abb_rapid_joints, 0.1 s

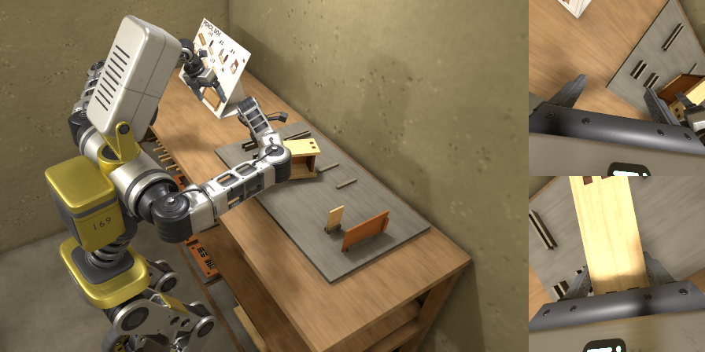R joints 93 6 -94 74 -114 91 98, 565 -25 121, 42 -23 -88, -50 -86 -1, 80. L joints 89 59 -71 99 -94 86 58, 518 276 207, 38 -15 -91, 27 -93 27, 99. Torso joints 365. Base. Camera -267 -839 1014, 52 55 -65, 75 -66 5
T_ROB_R: MoveAbsJ [93.2,6.4,-93.5,73.8,-114.4,90.9,98.0], vmax, fine, tool0;
T_ROB_R: g_MoveTo 79.6;
T_ROB_L: MoveAbsJ [89.5,59.4,-70.6,99.2,-94.5,85.8,58.0], vmax, fine, tool0;
T_ROB_L: g_MoveTo 99.4;
Set_torso [365.3];
Set_base [0.0,0.0,0.0];

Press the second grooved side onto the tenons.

T_ROB_R: MoveAbsJ [93.1,4.9,-93.2,73.4,-113.7,95.6,106.3], vmax, fine, tool0;
T_ROB_R: g_MoveTo 69.6;
T_ROB_L: MoveAbsJ [89.5,59.4,-70.6,99.3,-94.5,85.7,58.1], vmax, fine, tool0;
